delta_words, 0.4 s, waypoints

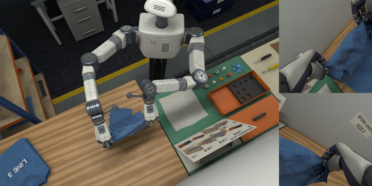R -213 1116 236, 4 99 -14, 31 -15 -94, 0, tips 16 45 122, 24 56 125, 4 56 126, -13 50 122, -27 51 110. L 3 1115 351, 0 100 -1, -13 1 99, 3, tips 17 -43 122, 20 -62 126, 5 -59 125, -13 -55 122, -28 -56 109. Base. Camera 2201, -4 91 42, 100 4 0

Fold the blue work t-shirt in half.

R left 20 away 35 tipaway 1t503524487i496483492m500491496r500500500l500500500 L left 20 away 35 tipaway 1 close 3t502477489i500518493m500508496r500500500l500499500 B500500500
